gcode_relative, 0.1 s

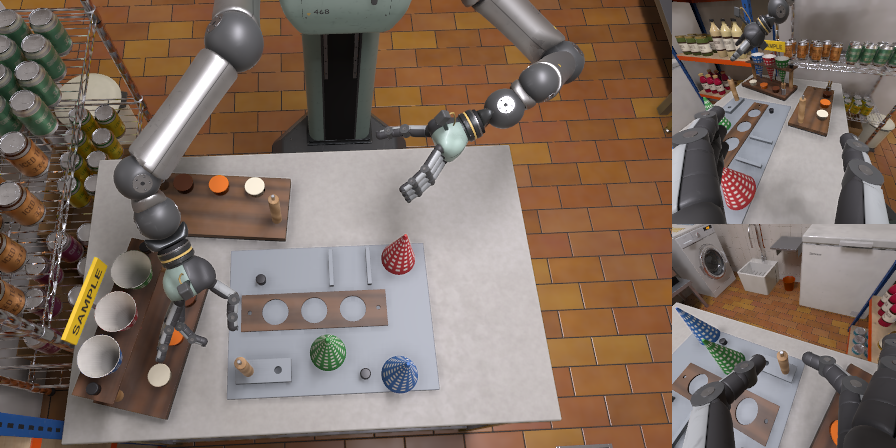R 836 -277 238, 73 35 -59, 42 -91 -1, 41, tips 0 -30 145, 23 103 129, 0 29 146, -23 102 129. L 512 79 260, 29 -90 -34, -96 -27 -9, 126, tips 0 76 145, 23 -74 147, 0 -74 147, -23 -74 147. Base. Camera 1059 -72 1255, -39 2 -92, 4 100 1

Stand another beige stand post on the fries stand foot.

T1 G91 G1 X0.0 Y1.1 Z0.2 A0.0 B0.0 C0.0 S41.8
T2 G91 G1 X0.0 Y1.1 Z-0.1
M100 (base) -0.1 0.6 0.0
